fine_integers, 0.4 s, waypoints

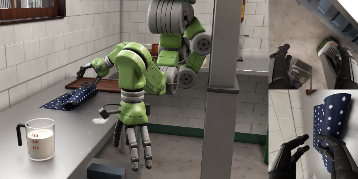R 527 -144 108, 81 0 -58, -58 1 -81, 23, tips 18 -19 146, 18 19 146, -18 20 146, -18 -19 146. L 122 520 84, 0 0 -100, 57 -82 0, 126, tips 18 74 147, 18 -74 147, -18 -74 147, -18 74 147. Base. Camera -72 1331 484, 22 -94 -26, -97 -23 2
52668,-14438,10845,-16445,16599,-8444,2264,1838,-1940,14647,1842,1924,14629,-1842,1963,14600,-1842,-1939,14601,12155,51972,8420,29963,9331,16,12610,1843,7400,14657,1842,-7409,14653,-1842,-7409,14653,-1842,7408,14653,0,0,0

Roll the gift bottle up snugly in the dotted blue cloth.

52368,-14383,9456,-16448,16602,-8439,2267,1837,-2002,14626,1842,1931,14624,-1842,1969,14598,-1842,-1910,14592,12142,51971,8428,29962,9331,8,12610,1843,7401,14657,1842,-7409,14653,-1842,-7409,14653,-1842,7409,14653,-1,3,2
